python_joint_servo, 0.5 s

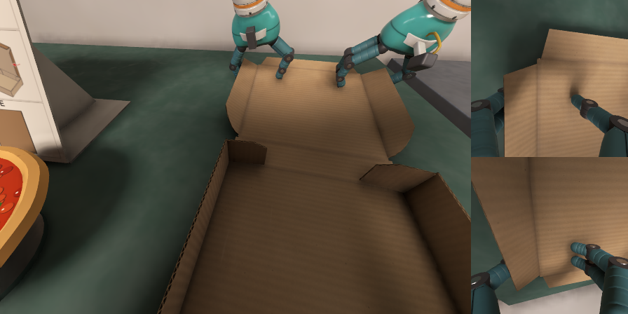R joints 78 71 -83 99 71 -50 -25, 554 -282 41, 38 9 -92, 16 97 17, 65, tips 0 -42 141, 12 39 142, -12 40 142. L joints 106 19 -113 61 -72 36 -43, 603 -67 37, 30 -27 -92, -28 -94 18, 65, tips 0 41 140, 12 -41 142, -12 -40 142. Torso joints 472. Base. Head 0 50. Camera 185 0 218, 64 0 -77, 0 -100 0
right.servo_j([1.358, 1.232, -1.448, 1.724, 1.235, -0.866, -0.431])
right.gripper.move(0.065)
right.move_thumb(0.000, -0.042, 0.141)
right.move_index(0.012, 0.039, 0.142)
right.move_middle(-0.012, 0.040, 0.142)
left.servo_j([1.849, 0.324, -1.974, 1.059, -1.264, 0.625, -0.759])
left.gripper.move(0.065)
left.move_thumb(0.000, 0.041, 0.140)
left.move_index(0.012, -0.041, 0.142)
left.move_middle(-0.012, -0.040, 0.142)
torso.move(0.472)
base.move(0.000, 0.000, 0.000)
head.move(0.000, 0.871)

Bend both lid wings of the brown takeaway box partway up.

right.servo_j([1.457, 1.071, -1.505, 1.664, 1.126, -1.164, -0.264])
right.gripper.move(0.059)
right.move_thumb(0.000, -0.036, 0.140)
right.move_index(0.012, 0.040, 0.142)
left.servo_j([1.917, 0.106, -2.091, 0.884, -1.309, 0.826, -0.584])
left.gripper.move(0.061)
left.move_thumb(0.000, 0.041, 0.141)
left.move_index(0.012, -0.033, 0.141)
left.move_middle(-0.012, -0.039, 0.142)
